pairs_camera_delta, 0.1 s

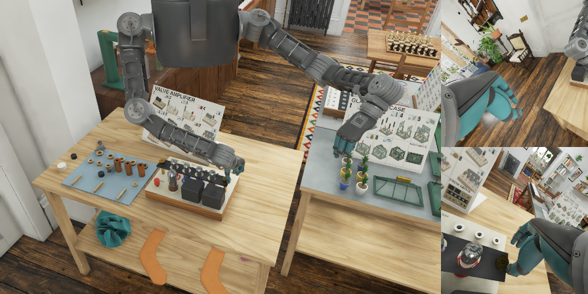R 50 123 1400, -3 77 64, 57 -51 65, 45, tips 11 15 124, 24 74 125, 6 74 125, -10 40 66. L 369 17 1015, -7 79 61, 77 -35 54, 4, tips 15 -33 124, 16 -61 125, 7 -43 74, -10 -40 66. Base. Camera 1936, 3 -77 -63

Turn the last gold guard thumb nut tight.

R: position x=-6 y=+2 z=-1 rotation rx=+0.0 ry=+0.0 rz=+0.4 grip=+1 thumb thumb_x=+9 thumb_y=+0 thumb_z=+1 index index_x=+0 index_y=+1 index_z=+0 middle middle_x=+0 middle_y=+0 middle_z=+0 ring ring_x=+0 ring_y=+0 ring_z=+0 | L: position x=-1 y=+0 z=+0 grip=+1 thumb thumb_x=+0 thumb_y=+0 thumb_z=+0 index index_x=-1 index_y=+1 index_z=+0 middle middle_x=+0 middle_y=+0 middle_z=+0 ring ring_x=+0 ring_y=+0 ring_z=+0 | base forward=+0 left=+0 turn_left=+0.0
